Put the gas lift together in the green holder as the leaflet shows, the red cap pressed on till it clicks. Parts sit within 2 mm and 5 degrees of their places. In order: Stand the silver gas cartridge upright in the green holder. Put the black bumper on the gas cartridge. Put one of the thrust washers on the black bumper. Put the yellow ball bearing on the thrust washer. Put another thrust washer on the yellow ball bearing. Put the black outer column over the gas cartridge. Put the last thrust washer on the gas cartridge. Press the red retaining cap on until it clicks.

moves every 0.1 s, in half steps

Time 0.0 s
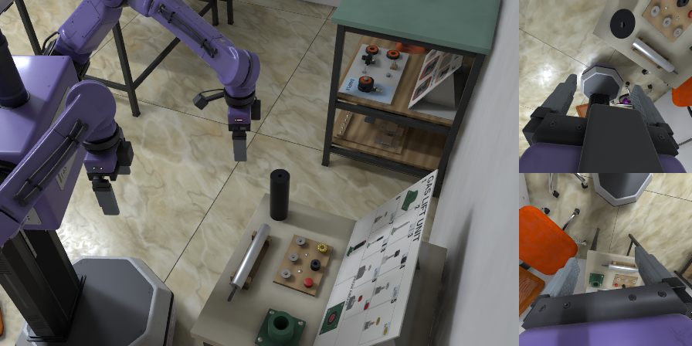C547 R429693419500600500503500600094e389657348 L487716477500600500497500400094e422639525

hold
R500496500 L500496500
R500484500e500484500 L500484500e500484500
R500466500e500466500 L500466500e500466500
R500448500e500450500 L500448500e498450501
R498438501e499444503 L498436501e498446501
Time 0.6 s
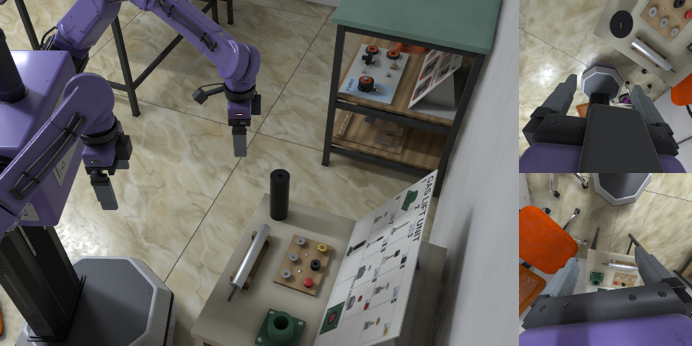C547 R429688419500600500503500600094e389652348 L487711477500600500497500400094e421635525

R498440501e499446503 L498440501e498446501
R500444500e501448502 L500444500e498448501
R500448500e500450500 L500450500e500450500
R500450500e500450500 L500450500e500450500
R500452500e500450500 L500452500e500450500
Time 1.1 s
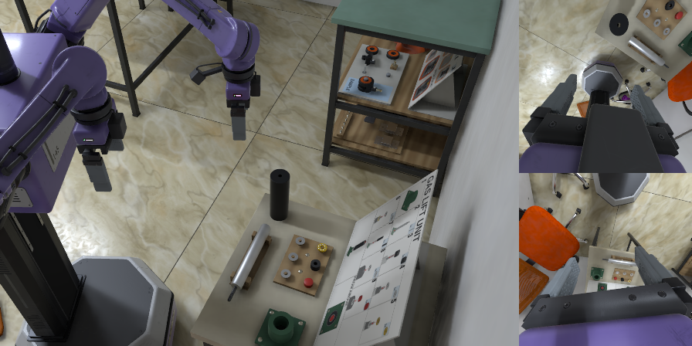C547 R429675419500600500503500600094e389641348 L487698477500600500497500400094e421623525

R500454500e500450500 L500454500e502450499
R500462500e501454497 L500462500e504452499
R500478500e501470497 L500478500e504468499
hold
hold
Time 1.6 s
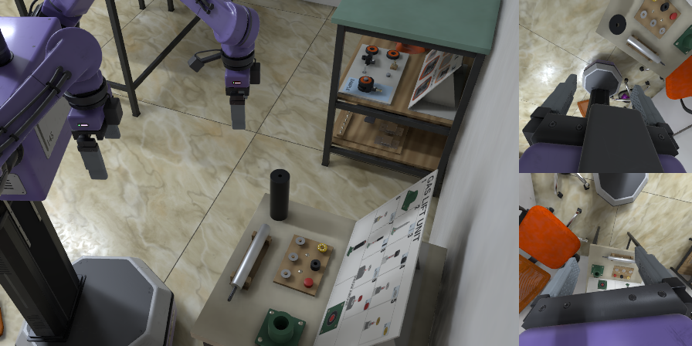C547 R428668419500600500503500600094e389632348 L487691477500600500497500400094e422614525

hold
hold
hold
B503500501
B514500507
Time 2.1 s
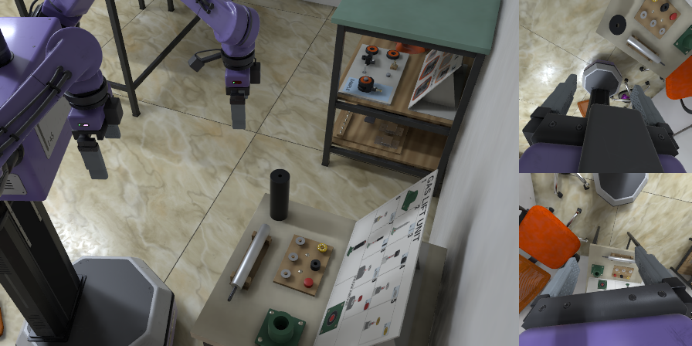C547 R429668419500600500503500600094e389632348 L487691477500600500497500400094e422615525

B529500515
B542501521
L514508504 B548501524
B546501522
R499498503 L499498503 B534501517
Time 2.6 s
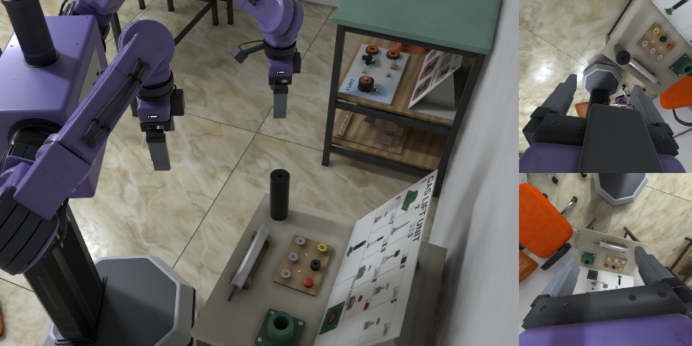C547 R457669426499600500495500600094e418632351 L511692488499600500505500400094e438614530

B517500509
L484490497
hold
hold
hold
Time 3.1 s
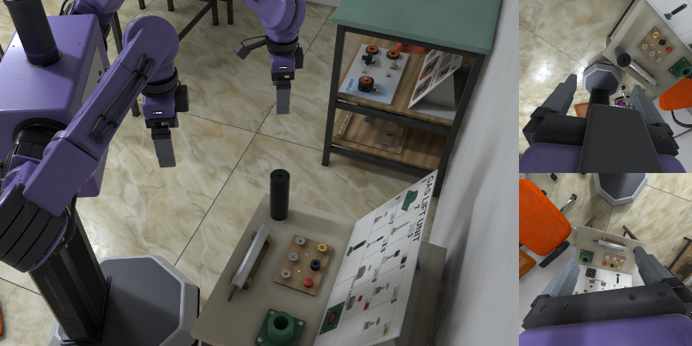C547 R457668426500600500494500600094e424632352 L510690489500600500506500400094e442614531

hold
hold
hold
hold
hold
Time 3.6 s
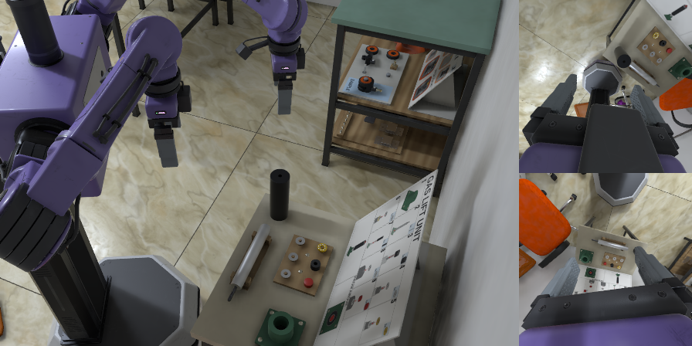C547 R457668426500600500494500600094e424632352 L511691489500600500506500400094e442614531

hold
R505506503500504500462 L495502510
R507514502503510501500e509512497 L484500522
R511528503503520503500e515520495 L465498545
R518542503505528503500e516524492 L450498565
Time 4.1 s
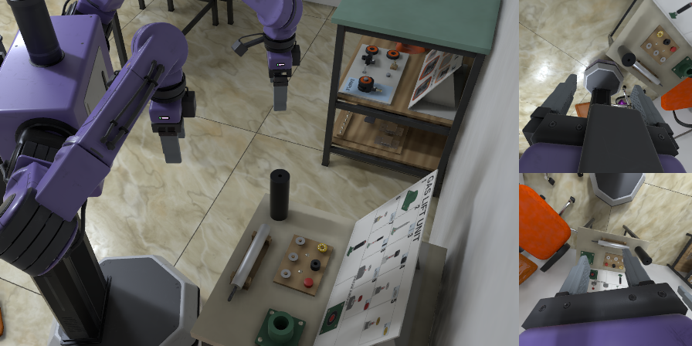C547 R459671427499600502502499600056e426634351 L507691494500600500506500400094e439612534

R525556504506536504500 L436498587
R530562507508542504500 L429500597
R532566506508544506500 L427500596
R532566506508546504500 L433500585
R531568504508546504500 L450500565
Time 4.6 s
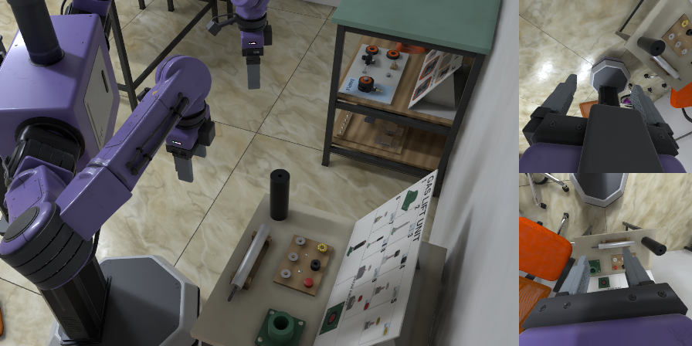C547 R466685428496600507534494594056e429640350 L492691514501600499506499400094e425605549

R533568504508546504500 L466500545e468498536
R533568504508544506500
R535568505508544506500 L494500508
R534566506508546506500
R534566506508546504500
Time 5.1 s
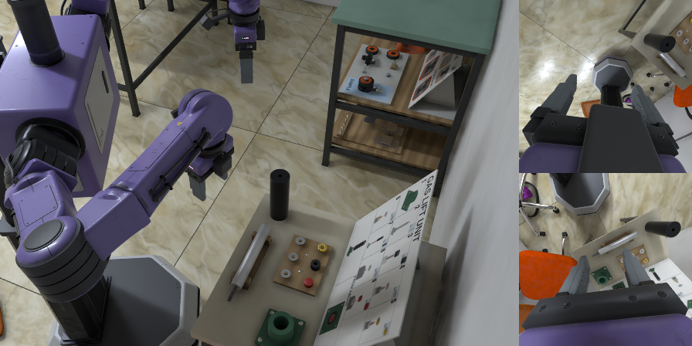C547 R474701429495599515565492575056e433646349 L490691518500600500506500400094e420605554

R532566506508546504500
R531566504508544504500
R531568504509546503500
R531568504509546503500
R529570505508546504500
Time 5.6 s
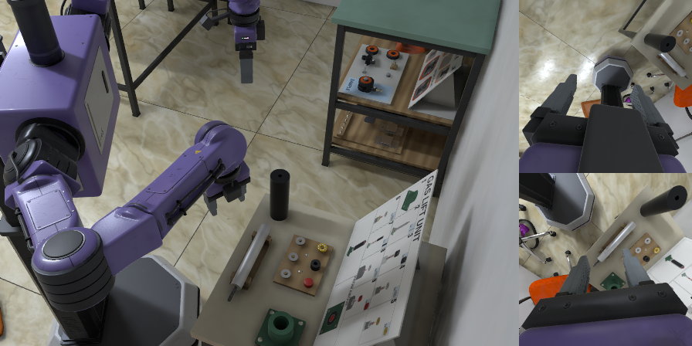C547 R481716430498598522588491547056e436651349 L489691518500600500506500400094e420605554

R527568504508544504500
R525570504508544504500
R522570503508546506500
R522570503508546504500
R522570503508546504500
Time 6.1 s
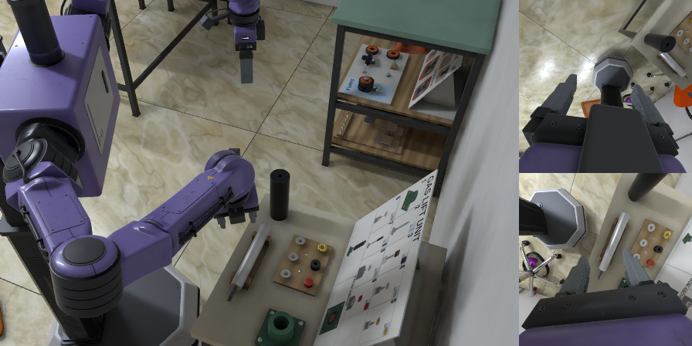C547 R486732431503596527599493514056e439656349 L489691518500600500506500400094e420605554

R520572504508544504500
R518572503508544504500
R518572503509546503500
R515572501508546504500
R515568501508542504500
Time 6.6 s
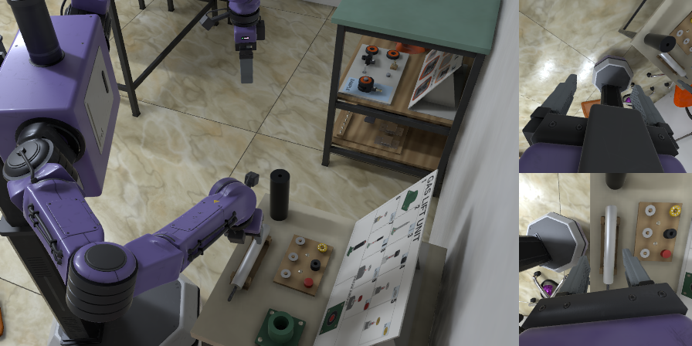C547 R490748432509595530598497479056e442662350 L489691518500600500506500400094e420605554

R513560502508538504500
R511544503505528503500
R506528500504518501500
R504514501502510499500
hold
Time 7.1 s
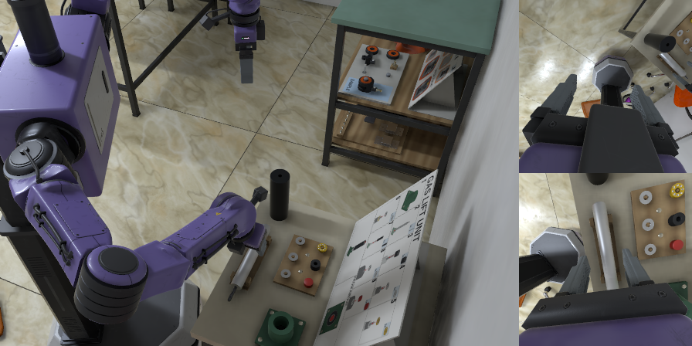C547 R492756432513594532592500462056e444666352 L489691518500600500506500400094e420605554

hold
R500500500
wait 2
R500508500
R500520500
R500540500
